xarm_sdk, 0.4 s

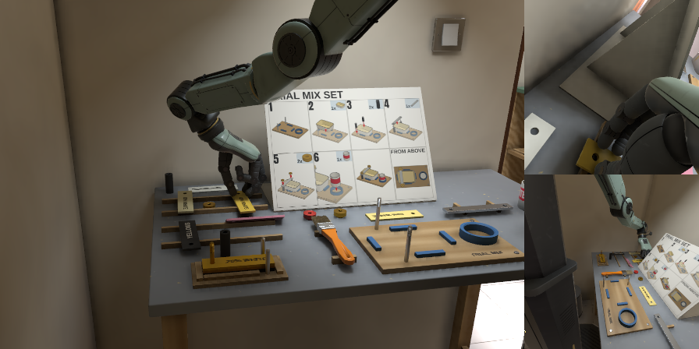R 592 -209 34, 2 -2 -100, -77 -64 0, 16, tips 19 39 149, 31 72 150, 8 76 150, -13 49 77. Base. Camera 13 766 472, 44 -83 -33, -88 -47 1
arm.set_servo_cartesian([591.8, -208.6, 34.2, -179.9, -1.7, -50.2])
arm.set_gripper_position(117)
arm.move_thumb(19.1, 39.2, 149.1)
arm.move_index(30.8, 72.0, 150.0)
arm.move_middle(8.2, 76.3, 150.1)
arm.move_ring(-13.5, 48.7, 76.6)
base.move(0.0, 0.0, 0.0)

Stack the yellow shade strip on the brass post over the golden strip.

arm.set_servo_cartesian([592.7, -208.8, 42.6, -179.9, -1.7, -50.2])
arm.set_gripper_position(4)
arm.move_thumb(20.3, 53.0, 145.1)
arm.move_index(29.9, 66.2, 148.3)
arm.move_middle(7.9, 70.2, 148.2)
arm.move_ring(-13.5, 49.7, 71.6)
